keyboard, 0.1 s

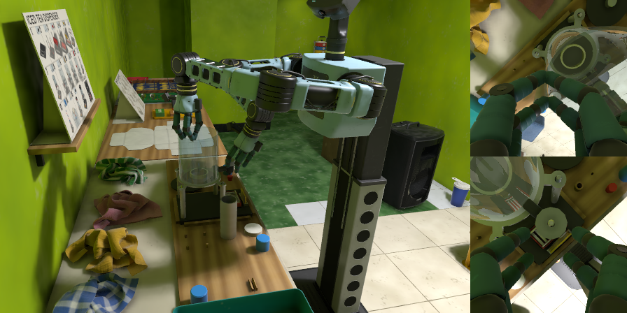R 17 516 1118, -32 93 20, 51 -1 86, 47, tips 18 -29 131, 19 35 130, -19 27 131, -19 -27 131. L -140 386 1045, 0 100 -1, 47 1 88, 0, tips 18 1 130, 19 -8 132, -19 -5 130, -19 5 130. Base. Camera 1484, 1 40 92, 100 -2 0

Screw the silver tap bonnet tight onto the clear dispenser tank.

R> x2 thumb 0 -2 0 index 0 -1 -1
